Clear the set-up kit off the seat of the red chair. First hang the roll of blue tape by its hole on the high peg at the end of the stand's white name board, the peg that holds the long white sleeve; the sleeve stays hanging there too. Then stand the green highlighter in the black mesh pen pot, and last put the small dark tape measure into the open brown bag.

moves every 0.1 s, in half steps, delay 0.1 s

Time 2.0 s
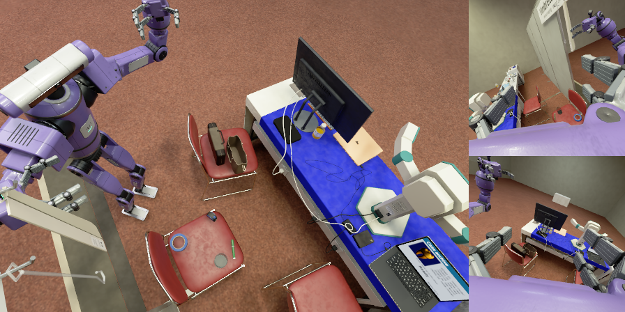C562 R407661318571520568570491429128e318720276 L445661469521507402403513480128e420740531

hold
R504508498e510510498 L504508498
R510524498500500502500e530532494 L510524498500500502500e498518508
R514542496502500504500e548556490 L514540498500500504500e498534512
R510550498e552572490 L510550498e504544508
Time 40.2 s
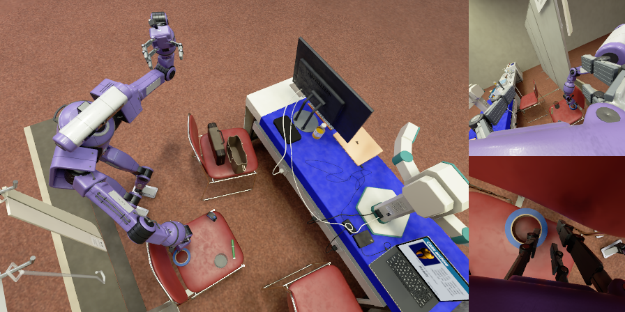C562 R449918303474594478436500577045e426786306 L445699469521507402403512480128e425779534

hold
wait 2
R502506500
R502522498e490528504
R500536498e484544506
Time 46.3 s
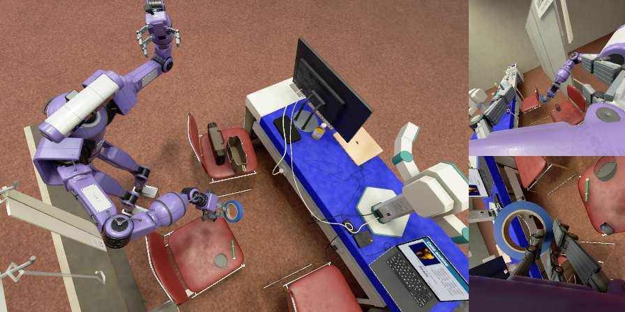C562 R518819339567574493428566522014e417736295 L443680469521506402403513480128e423759534

R500456500e486474504 L498456500e490458500
R500454500e486472506 L498458500e488458500
R498458500e486474508 L500460500e486460500
R500460500e484476510 L500460500e484462500
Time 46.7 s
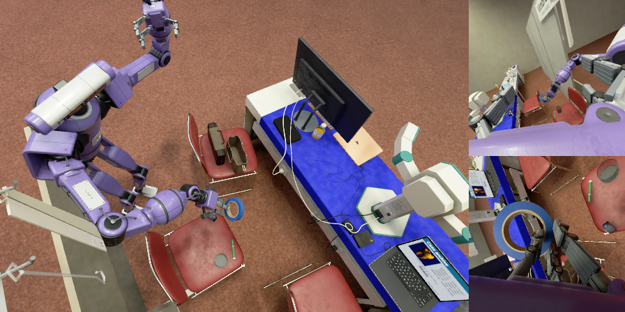C562 R518809339567574493429567522014e414729297 L443671469521506402403514480128e421749534

R500462500e482478514 L500462500e482460502
R498470500e480484516 L502466500e480462502
R496482502500500500500e480492520 L506474500e478470500
R496498502500500502500e482508518 L510488498500500504500e480482500
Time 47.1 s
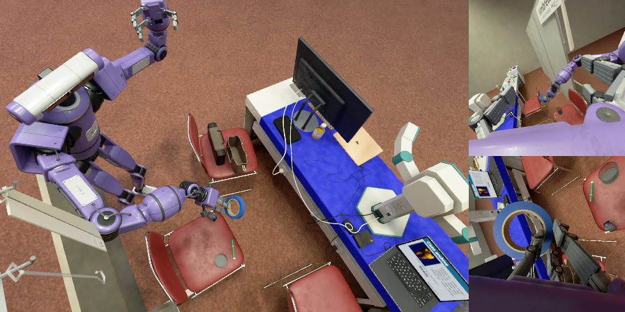C562 R518801339567574493429567522014e410725301 L443662469521506402403514480128e417741534

R496512500500500502500e488522508 L512502498e488494502
R496516500500500502500e496520500 L510506498
R500500500e498508496 L502498500500498500500
hold
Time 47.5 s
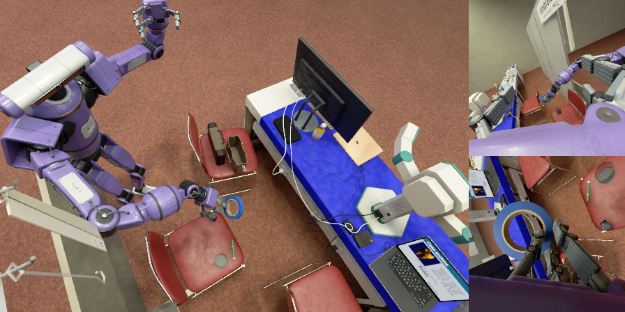C562 R517804339565575493427565522014e408729302 L445663468520507402403512480128e415740535

hold
R510492514510506492500
R526488530520510484500
R536486542526514478500
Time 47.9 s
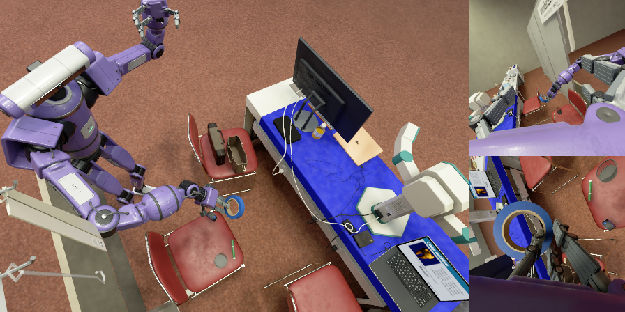C562 R519802341568573495431567528014e408732302 L445662469521507402403512480128e415740535

R538480546530516472500
R532460542532512466500
R522440528534504464500
R512422516534496462500
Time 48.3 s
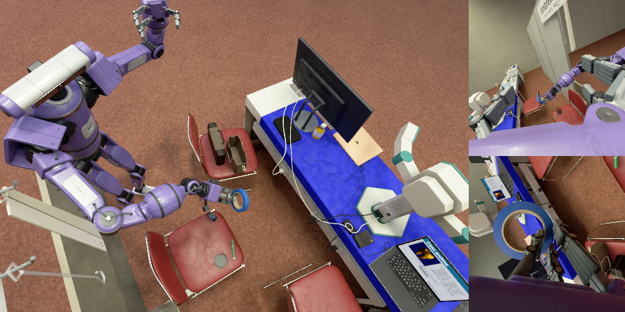C562 R526796351582557503449570550014e405742303 L445662469521507402403512480128e415740535

R506412506532494460500 L498500498
R502404500530490460500
R500400498528488460500
R498396496526488460500
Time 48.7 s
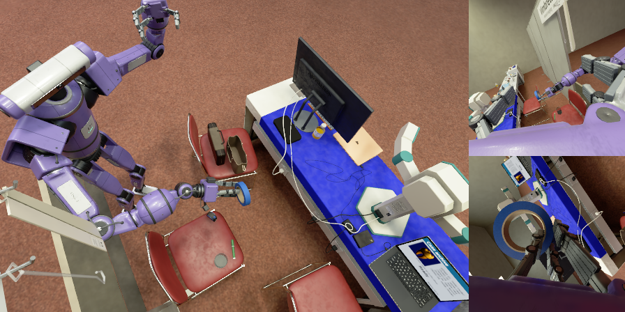C562 R528776352594528519466569564014e395752298 L445662468521507402403512480128e415740535

R494394492526486460500
R492392490526484458500
R492392488526486458500
R490392486526486460500
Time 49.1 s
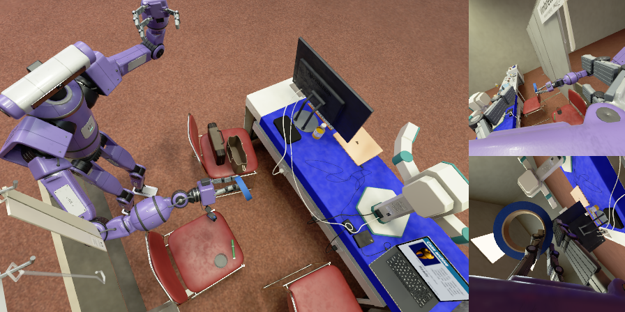C562 R526753350594495532478563574014e389764301 L445662468521507402403512480128e415740535

R488388486524484460500
R488388484524484458500
R486388484526484458500
R484390484526484460500
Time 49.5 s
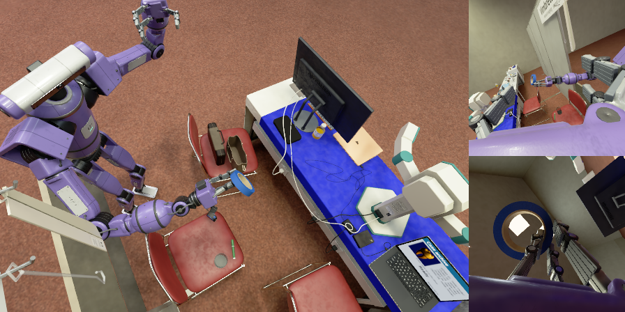C562 R524729347583461539486554583014e392771309 L445662468521507402403512480128e415740535

R482388484524486460500
R480390482524486460500
R478394482526484460500
R474394482526486460500
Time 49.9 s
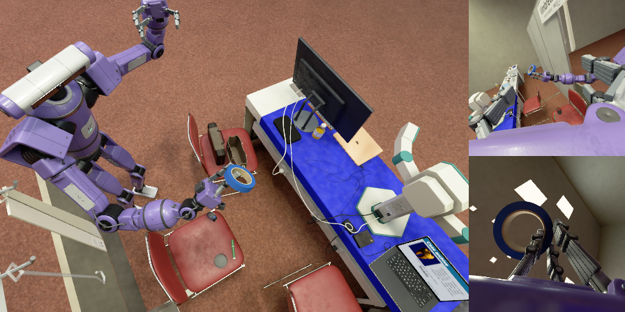C562 R519704343561431538490541591014e402769318 L445662468521507402403512480128e415740535

R472396480526486460500
R468398480524486460500
R466400480526486462500
R462402478526486462500
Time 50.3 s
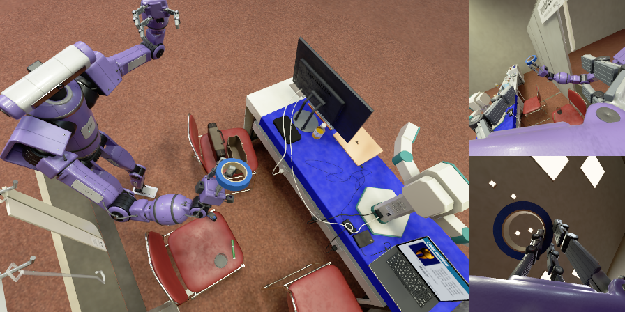C562 R513682338533410528490526596014e414762328 L445662468521507402403512480128e415740535

R456404478526486462500
R452406476528488462500
R446410474528488462500
R440414474528488462500
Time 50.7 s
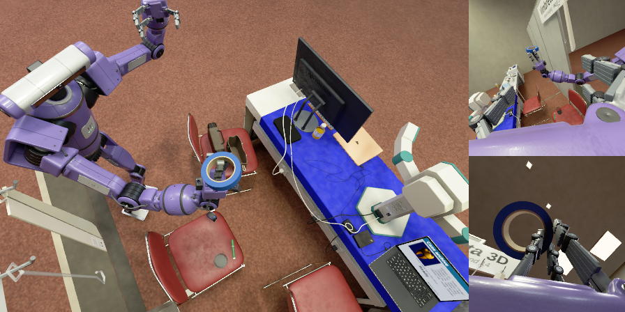C562 R502661333502401510485510598014e424750337 L445662468521507402403512480128e415740535

R434416472528488462500
R428422470530490462500
R420426469532490464500
R410432467532490464500
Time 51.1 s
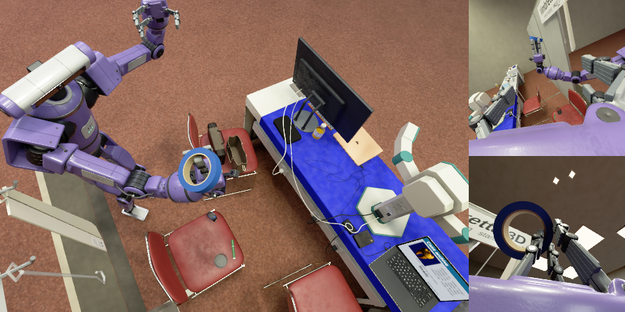C562 R487643326473405487477494597014e430739345 L445662468521507402403512480128e415740535

R402434467530490464500
R402436467532490464500
R402436465532490464500
R400434465532490464500
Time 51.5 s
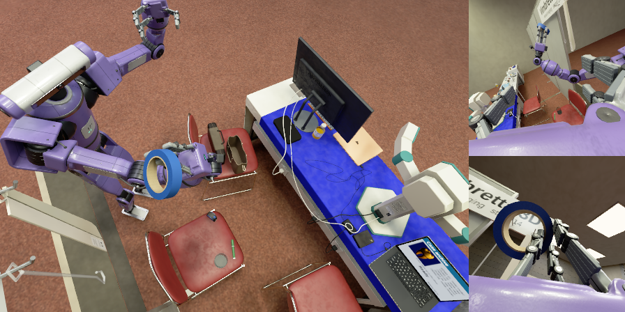C562 R466629318450422463466478591014e433730353 L445662468521507402403512480128e415740535

R402430465530492466500
R408426465528492468500
R416422465526492472500
R428420466522494476500
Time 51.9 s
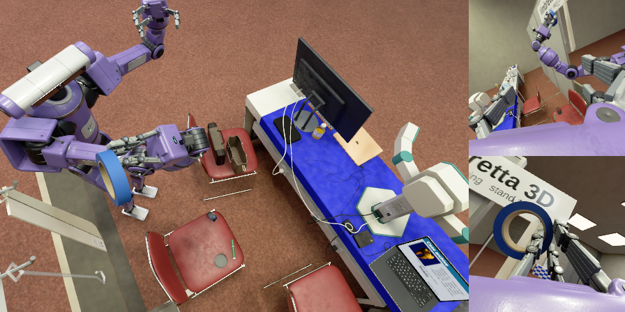C562 R445614310436447444454469583014e435710358 L445662468521507402403512480128e415740535

R442424470516494482500
R458438476512494488500
R474458484508496492500
R488478492
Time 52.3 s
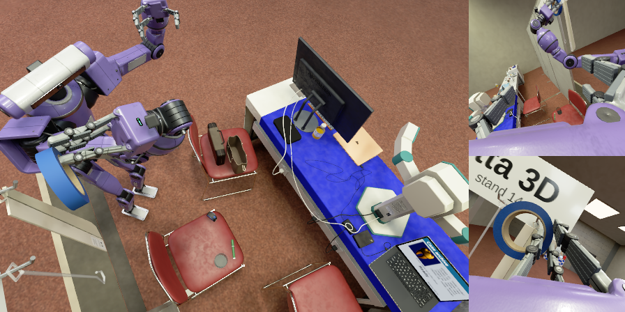C562 R433599304432464436446465577014e432692359 L444662468521507402403512480128e415740535

hold
R500500500500500500500
hold
hold
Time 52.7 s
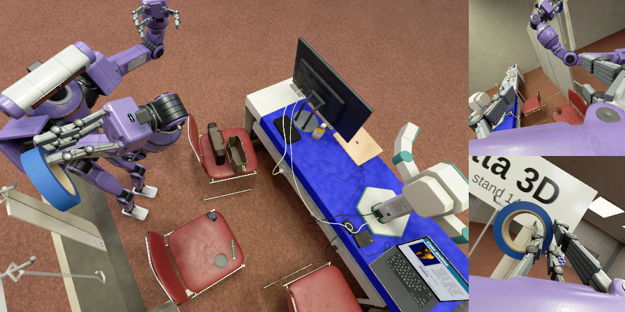C562 R433598303432465435446465576014e432691359 L445662468521507402403512480128e415740535

hold
hold
R488492492498502502500
R474486484496502502500
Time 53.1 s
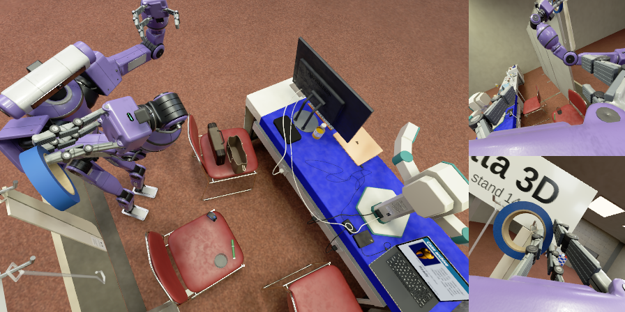C562 R432598303432465436446465576014e432691358 L445662468521507402403512480128e415740535

R466490480496502500500
R466496480
R468500482
R472504484
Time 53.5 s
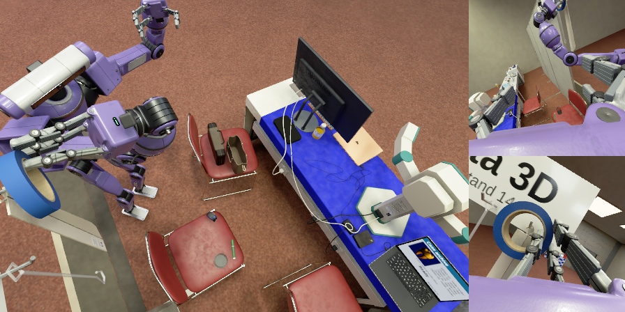C562 R425596299431463437447466578014e432693356 L444662468521507402403512480128e415740535

R478508488
R484512492
R490516494
R496516498
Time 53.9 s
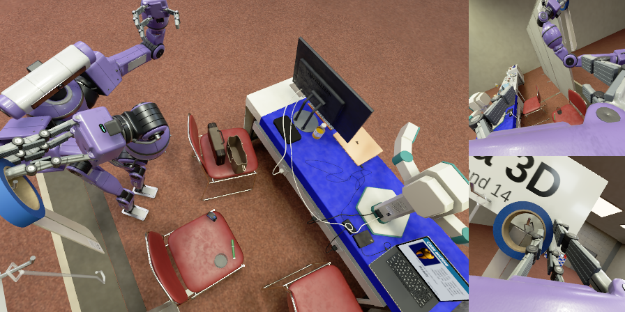C562 R420598296431463437447466578014e433698355 L445662468521507402403512480128e415740535

R496514498
R496512498
hold
hold
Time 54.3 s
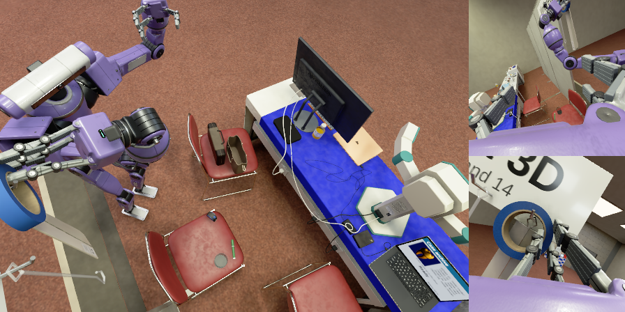C562 R419601296431463437447466578014e434701355 L445662468521507402403512480128e415740535

hold
hold
hold
hold
R498500500500500502524
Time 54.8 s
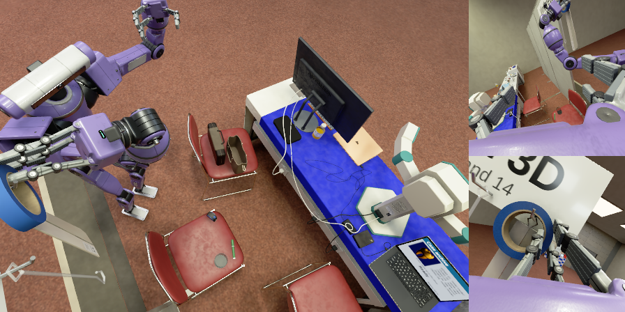C562 R419601296431463437447466578014e434700355 L445662468521507402403512480128e415740535

hold
hold
hold
hold
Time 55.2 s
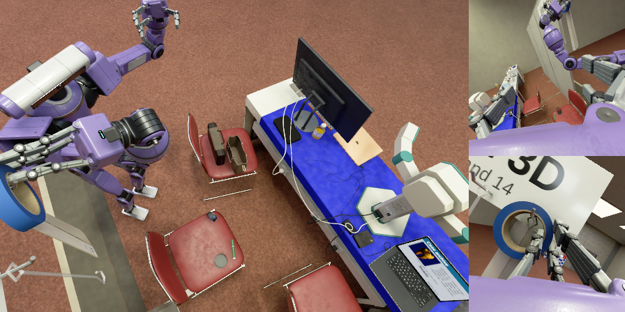C562 R419601296432463437447466578024e434701355 L445662468521507402403512480128e415740535

hold
hold
hold
hold
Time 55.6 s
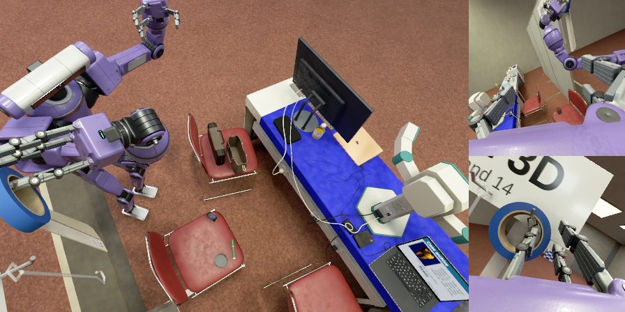C562 R419601296432463437447466578038e434701355 L445662468521507402403512480128e415740535

hold
hold
hold
R504500502
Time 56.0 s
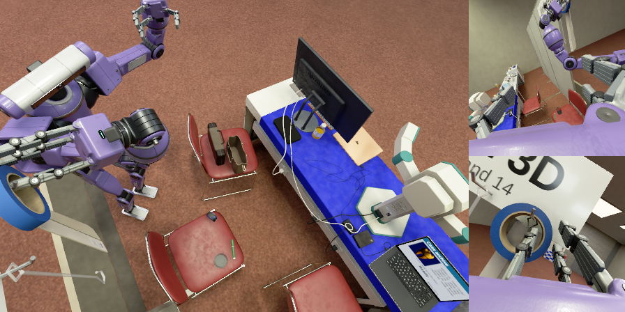C562 R419601296432463437447466578038e434701355 L445662468521507402403512480128e415740535

R516504512
R532506526
R542508534
R544508536
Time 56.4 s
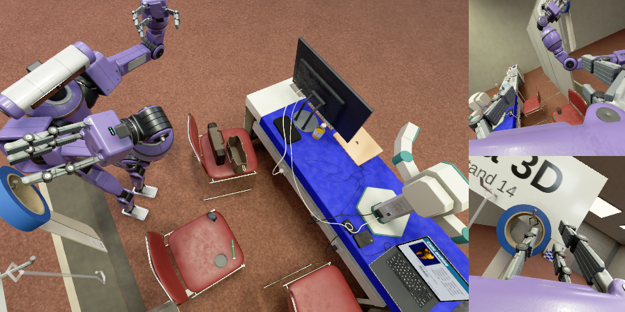C562 R425602301432463437447466578038e434701357 L445662468521507402403512480128e415740535

R548512538
R552516542
R560520546
R566526552
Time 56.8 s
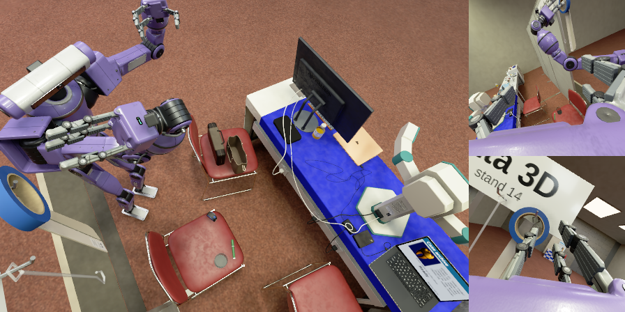C562 R437606310432463437447466578038e434699361 L445662468521507402403512480128e415740535

R574534551504498498500
R574538539508492494500 L506500498502500500500
R548538500518482486500 L530504484510496506500
R524538458530472480500 L556508468518492510500
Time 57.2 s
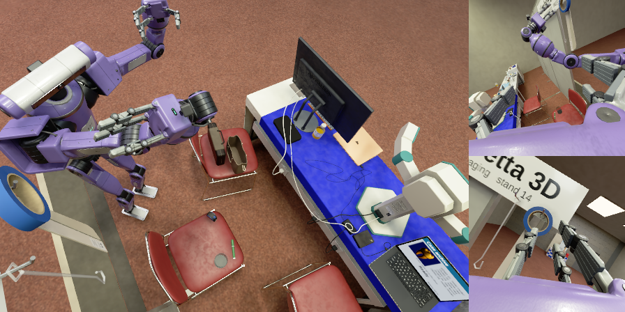C562 R452614317434471431441464572038e432691367 L448663467522510403403511479128e415738535

R510538434536468476500 L574510455524488512500
R508544430536466476500 L584512449526486514500
R512548436534466476500 L588514449526484516500
R518550448532468476500 L588514453526484514500
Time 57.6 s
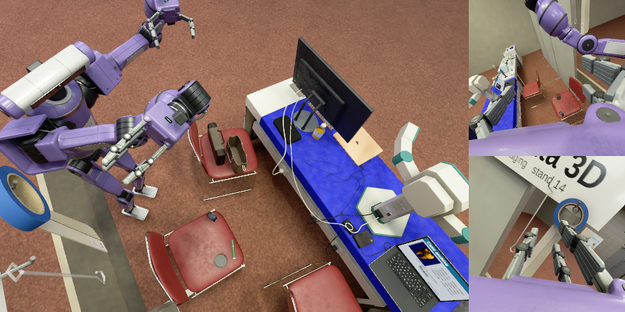C562 R455624303451502413419461544038e431686370 L465665456528532409404505472128e414718538

R518540464526476480500 L568510466520488510500e480398502
R514530476518484484500 L546506476514490508500e476416500
R510524484514488488500 L536504482510492506500e484430494
R510524486514488490500 L536502484510492504500e498446488
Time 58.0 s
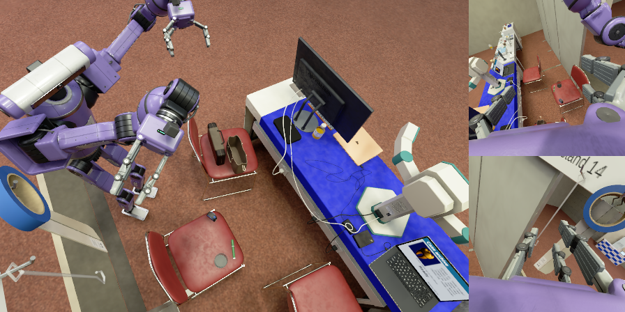C562 R458631297466521409409467527038e430684372 L477667450531546417406502466128e410698538

R516530484514486488500 L540506484510492504500e524472480
R520534482518484484500 L548506478512492506500e560494464
R524540484522482482500 L558508470516490510500
R530546486522482480500 L562508464518488510500
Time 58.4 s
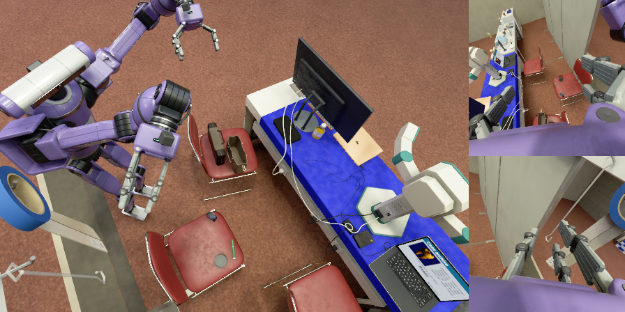C562 R462639294480537409404475511038e430684374 L488669445533556424408501461128e422695529

R536556488526480476500 L570508458522488512500
R544566492532476472500 L578510455524486512500
R550572500536476470500 L570508458522488510500
R552572510536478468500 L554508466518490508500
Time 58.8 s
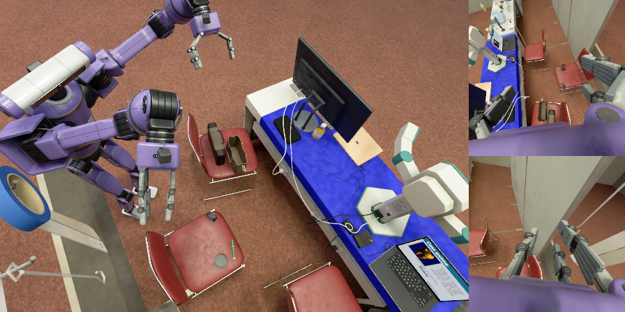C562 R472654292505558419400496491038e430684376 L504671436532571437411499454128e439690510

R552570520536478468500 L530504482512494504500
R554568528536480468500e504516508 L508500498504496500500
R554566538538484468500e508528500
R554570544538484470500e510534500
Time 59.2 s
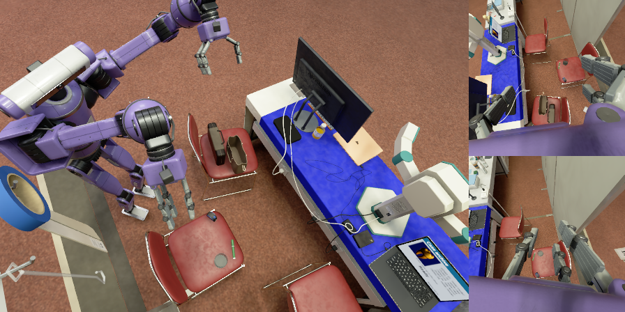C562 R484669298533573441406526480038e431687379 L507671434533575442413500451128e442687505

R554570548540486470500e510538506
R554566550540490470500e510542506 L502500498
R548564556540492472500e510550506
R540552556536492474500e506546510
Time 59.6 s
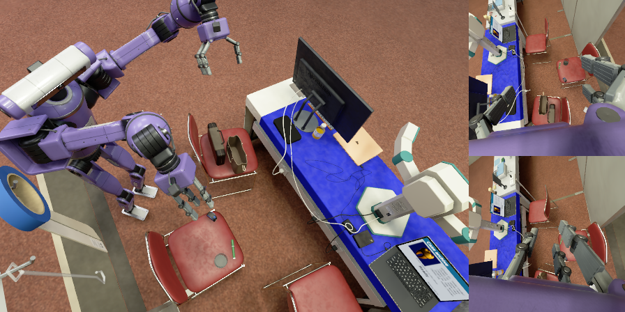C562 R496684309555577467417553484038e433697380 L507671433533574442413500451128e442688505

R530540544528494480500e504540506
R520528530520498488500e504532500
R510514514510498494500e502518498
hold
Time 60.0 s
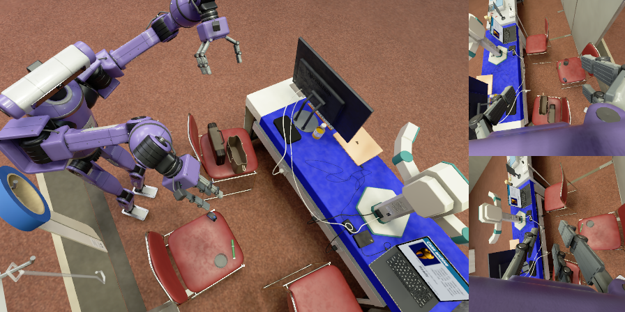C562 R501691316564574481423564491038e434704381 L507671434533574442413500451128e442688505

hold
hold
R500504500 L500502500
R504516498500500502500e506512500 L506514498500500502500e506508500
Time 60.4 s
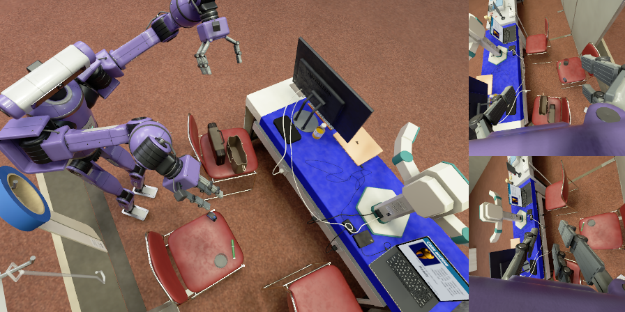C562 R501691316564574481424564490038e433704381 L507671434533574442413500451128e442688505

R508532498e514528500 L510530498e514524500
R508546498502500504500e524548496 L510544498502500502500e520542502
R506546500e530562488 L506544500500500502500e520548506
R502550498e530572486 L502550500e518554508
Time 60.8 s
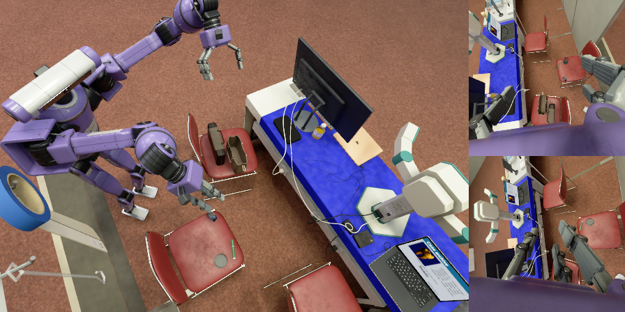C562 R503701316562576481422562491038e438715380 L510681433532576443413498450128e446696506

R498542500e526566490 L496544500e516552508
R496538500e522560490 L496540502e514550504
R498534500e520550490 L496534502e514546500
R500538500e518552490 L498536500e514546500
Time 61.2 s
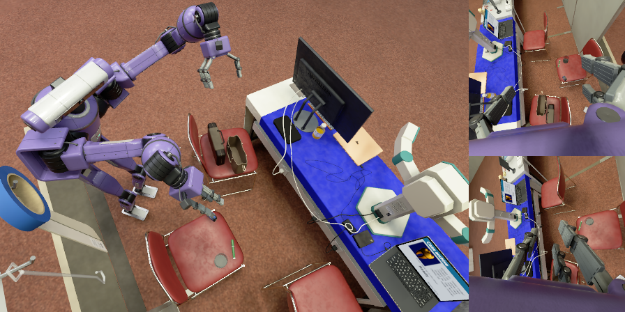C562 R502711316563576481422562491038e444729377 L509691433532575442413499450128e449708507

R502546500500500502500e516556490 L498538500e514546498
R508562498502500504500e514560492 L498534500e510542500
R512570496502500506500e512560494 L498530500e510540498
R514576496502500506500e510562496 L498534500e510542498
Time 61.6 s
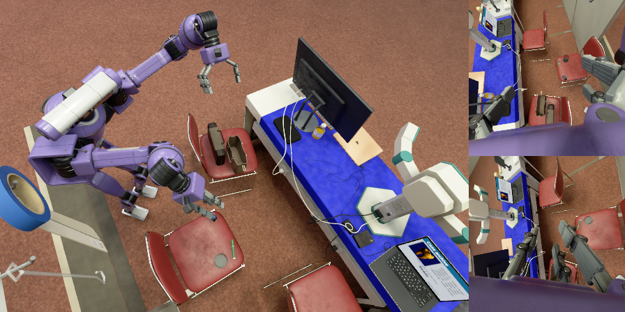C562 R504724315560578482420560491038e447742375 L509699433532575442413499450128e452718507

R514572496502500506500e510558498 L498532500e506538500
R512572498502500506500e510558498 L498534500500500498500e508540500
R510572498502500506500e508560498 L498536502e508544498
R510576498500500506500e508562498 L498538502e506544500
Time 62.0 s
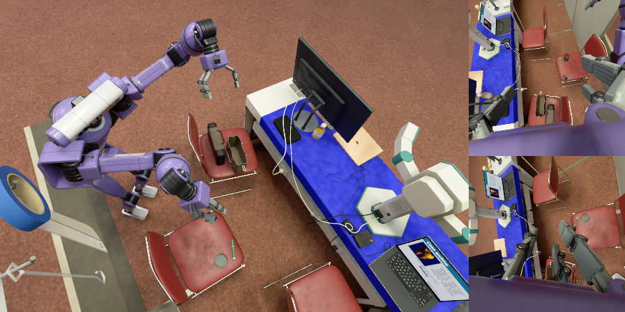C562 R506741315557580483418556492038e449755375 L508707433533575442413499450128e453727507

R510576498500500506500e506562498 L498538500e506544500
R508566498502500504500e506554498 L498536500e506540500
R506554498502500502500e506546498 L498532500e506538498
R504542498500500502500e506540496 L496524500e508534494
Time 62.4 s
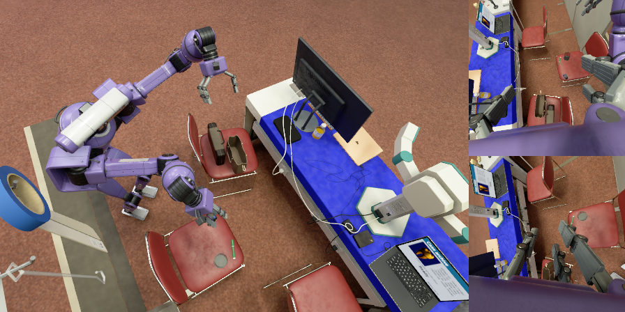C562 R508756314554582484416554493038e450768374 L508715434533575442413499450128e455736507

R502526498500500502500e504524496 L498514500500502498500e506522496
L500502500
R500502500 L498500500500500500500
hold
